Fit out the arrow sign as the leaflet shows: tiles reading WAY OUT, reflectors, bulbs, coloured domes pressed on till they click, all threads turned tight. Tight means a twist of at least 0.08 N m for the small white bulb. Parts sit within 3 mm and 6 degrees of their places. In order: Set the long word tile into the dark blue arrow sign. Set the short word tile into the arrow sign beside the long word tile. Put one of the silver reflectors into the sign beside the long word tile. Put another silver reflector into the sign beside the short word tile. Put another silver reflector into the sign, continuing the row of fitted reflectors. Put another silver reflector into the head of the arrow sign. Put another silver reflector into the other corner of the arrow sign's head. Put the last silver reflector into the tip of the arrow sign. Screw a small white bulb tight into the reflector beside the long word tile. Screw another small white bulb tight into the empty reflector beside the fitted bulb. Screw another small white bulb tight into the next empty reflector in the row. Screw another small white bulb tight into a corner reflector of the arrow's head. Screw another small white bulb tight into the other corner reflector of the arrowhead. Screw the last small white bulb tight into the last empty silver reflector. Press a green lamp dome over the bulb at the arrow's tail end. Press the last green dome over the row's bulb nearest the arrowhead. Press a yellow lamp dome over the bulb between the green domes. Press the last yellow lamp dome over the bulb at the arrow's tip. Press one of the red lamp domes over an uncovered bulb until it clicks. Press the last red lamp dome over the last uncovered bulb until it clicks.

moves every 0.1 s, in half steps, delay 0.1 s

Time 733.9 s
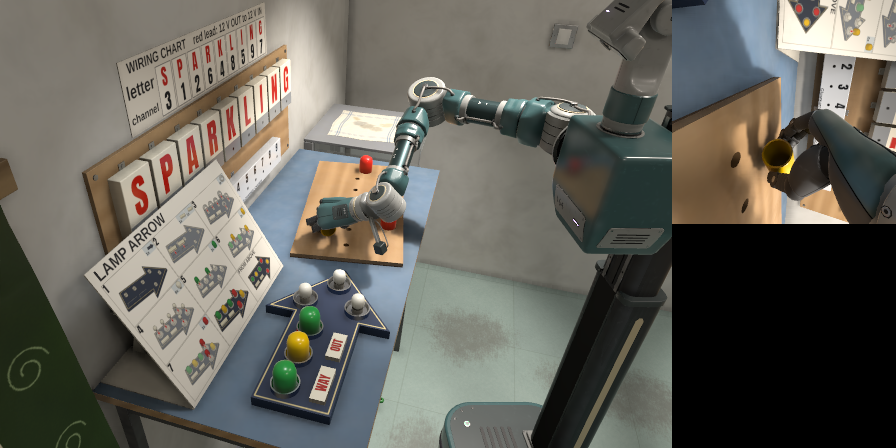C533 R500679522483566573403500478034t516522624i524570625m507571625r490543556l478541551e562607557

Rt500499500i500501500m500501500
Rt500499500m500501500
Rt501499500i500502500m500501500
Rt501499500i500502500m500502500
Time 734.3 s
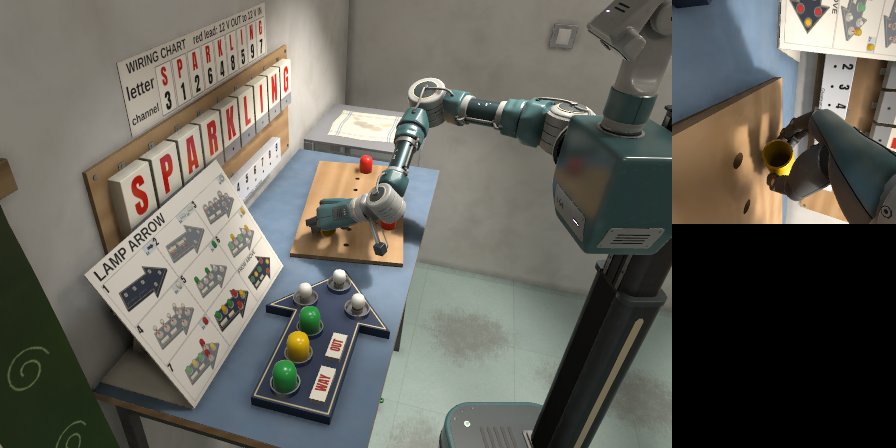C533 R500679522483566573403500478039t515519625i524572626m507573626r490543556l478541551e562607556

Rt500495500i500505500m500505500r500499501l500499501
Rt500491500i500510500m500510500r500497503l501498503
Rt499492500i500509500r500498506l501498505
Rm500504500r500499504
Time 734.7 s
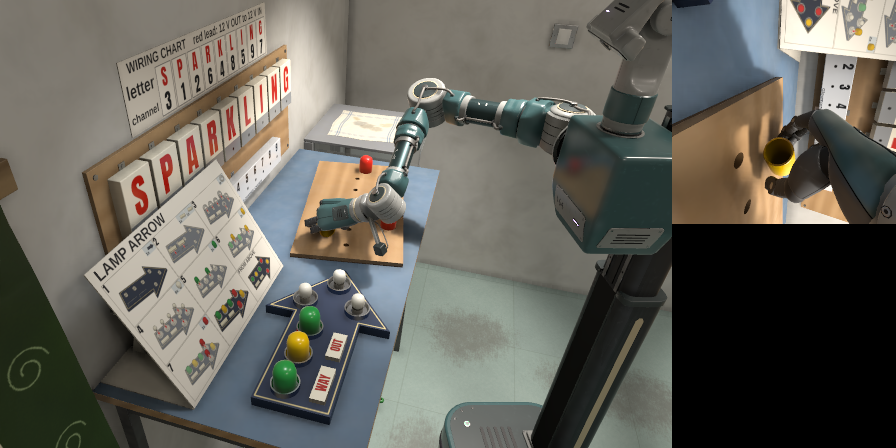C533 R500679522483566573403500478054t516512625i524580626m507581626r490540558l478540553e562607556

Rt500499500r500500503
Rr500501504l500500502
hold
Rr500500502l500500502
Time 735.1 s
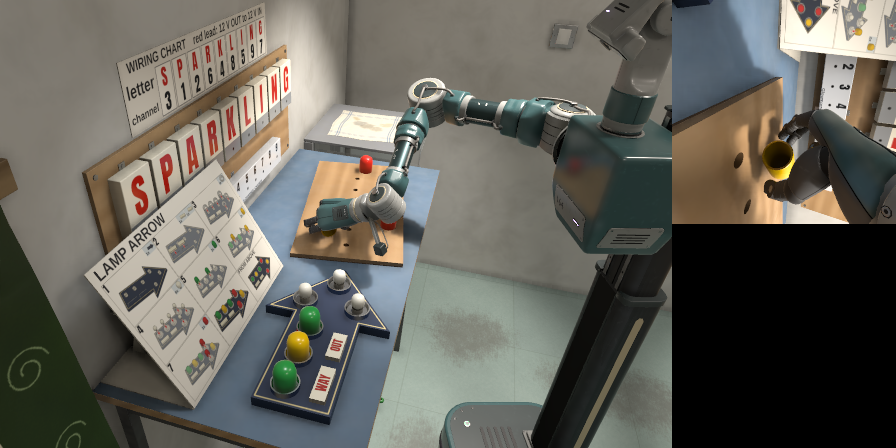C533 R500679522483566573403500478059t515510625i524583626m507583626r490540563l479539557e562607557

Rr500500502
Rl500500502
Rr500500501
hold
R498502498498498498500
R498500500486498495500l501500500
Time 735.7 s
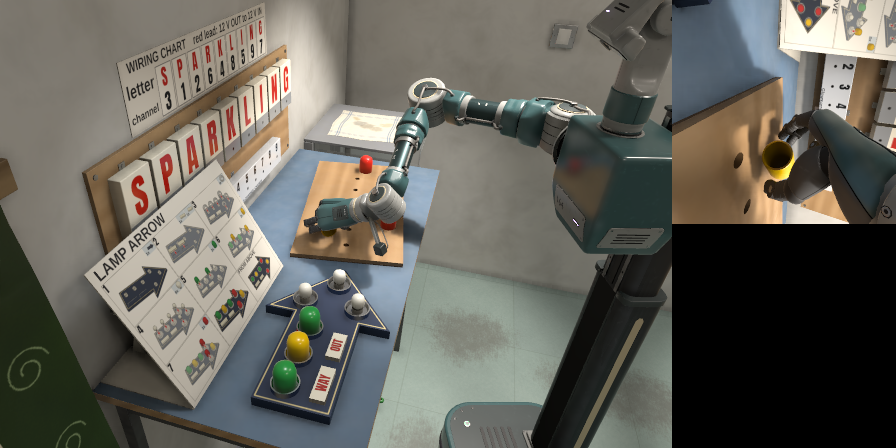C533 R500679522483566573403500478059t515510625i524583626m507583626r490541566l478539560e562607557

R498498502472498492500
R498498504464498492500
R498498506464498492500e545486549
R496498504464498492500
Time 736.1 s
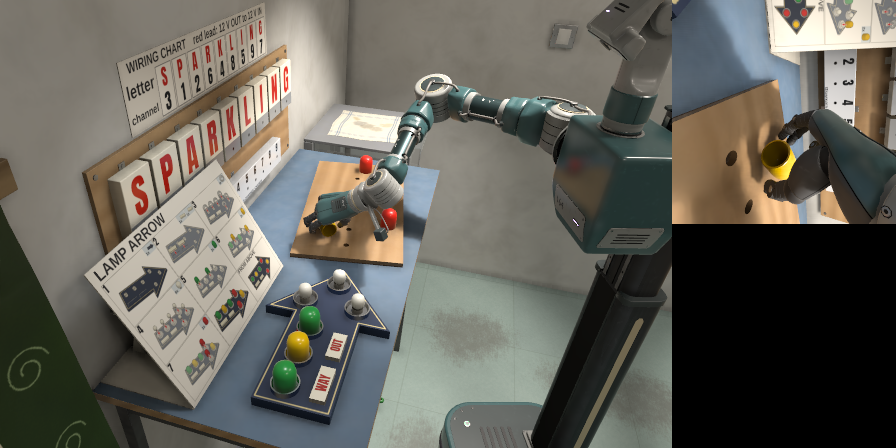C533 R501679522486580559403500476059t516510625i524583626m507583626r490541566l479539560e567606563

R496498504463498489500
R498498506463498489500
R498498506464498492500
R496500504465498490500
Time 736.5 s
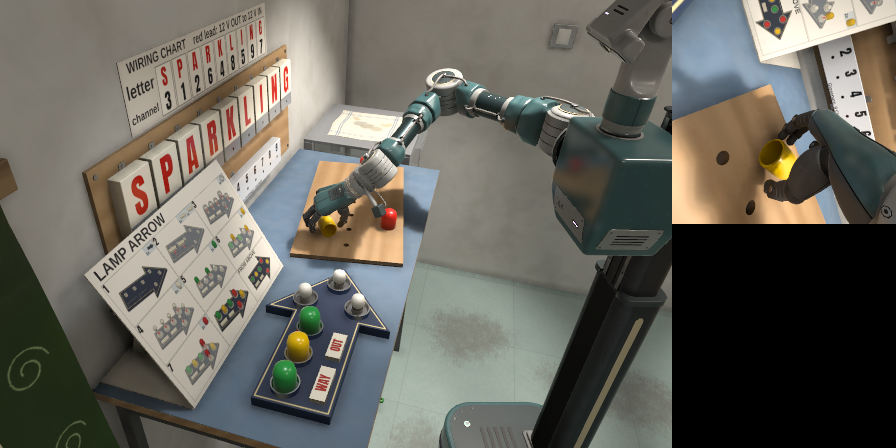C533 R501679523491593535403500475059t516510625i524583626m507583626r490541566l479539560e574604570

R496502506465498490500
R496502506463500489500e536492526
R498500506463500489500
R496500506464498492500
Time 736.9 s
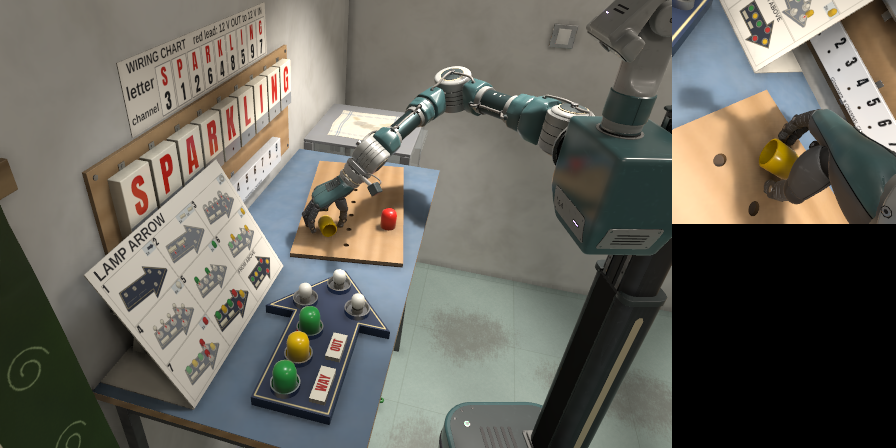C533 R500679523498600509403501474059t516510625i524583626m507583626r490541566l479539560e581604575

R498502506464498492500
R496502506465498490500
R496502504465498490500
R496504504465500490500
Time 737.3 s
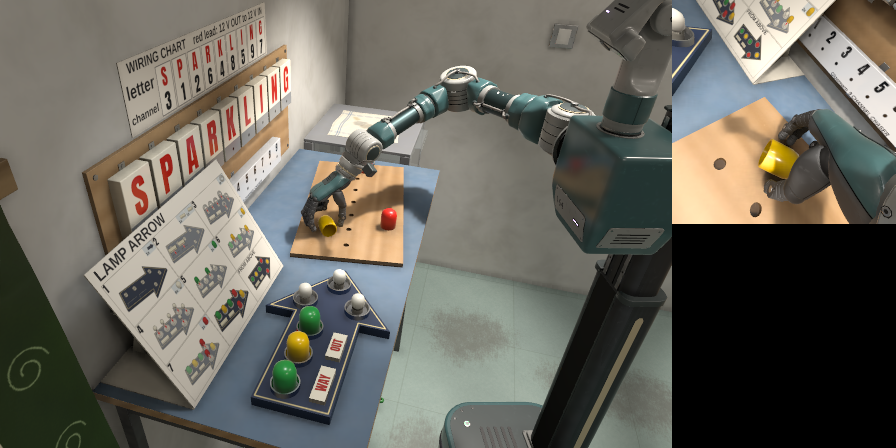C533 R500679524505599484404500473059t516510625i524583626m507583626r490541566l479539560e585604578

R498504506465500490500
R498504504463498489500
R498504502463498489500
R498506502465498488500
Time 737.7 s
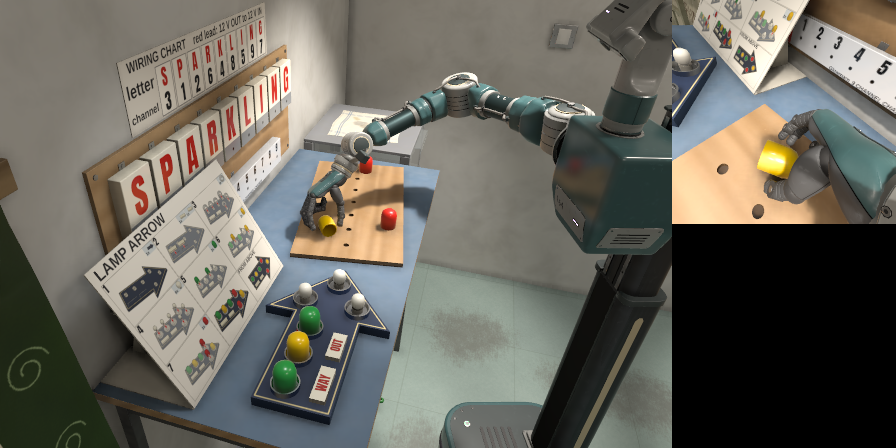C533 R500679524512590459404500472059t516510625i524583626m507583626r490541566l479539560e587609579

R498506502465498488500
R498506500463498489500
R498504500465498490500
R498502500478500495500
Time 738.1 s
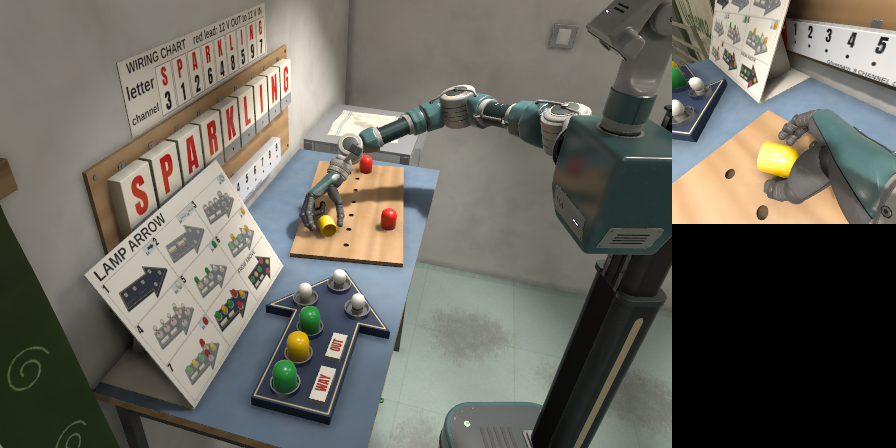C533 R500680525519575437404500471059t516510625i524583626m507583626r490541566l479539560e587617578

R498502498492500497500
hold
hold
hold
hold
